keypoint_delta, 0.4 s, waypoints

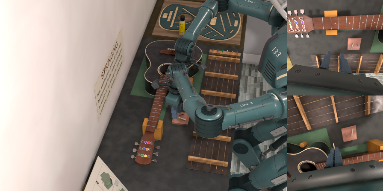R 135 1257 1392, -1 100 -1, -23 -1 -97, 1. L 103 1238 1214, 1 100 -1, 46 0 89, 27. Base. Camera 2086, -1 69 73, 100 2 0

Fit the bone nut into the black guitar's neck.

R489499626500499496502499505 L527566575499500502499501502 B500500500
